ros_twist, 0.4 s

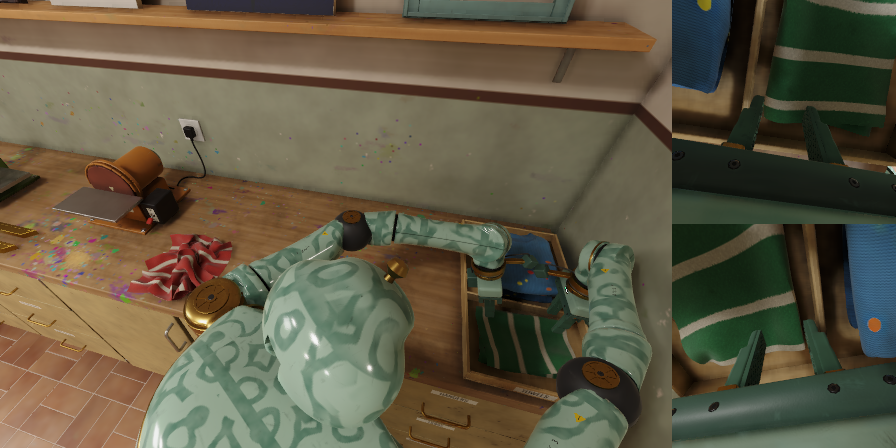R 695 -208 52, -3 -1 -100, 86 50 -3, 42. L 617 -76 57, 12 -27 -95, -87 -48 3, 42. Base. Camera 49 -127 738, 50 53 -68, 72 -70 -1

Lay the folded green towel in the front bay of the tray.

right_twist: {linear: {x: 0.000, y: 0.001, z: -0.045}, angular: {x: 0.00, y: 0.00, z: 0.00}}
right_gripper: {position: 0.042}
left_twist: {linear: {x: 0.002, y: 0.002, z: -0.045}, angular: {x: 0.00, y: 0.00, z: 0.00}}
left_gripper: {position: 0.042}
cmd_vel: {linear: {x: 0.000, y: 0.000}, angular: {z: 0.000}}
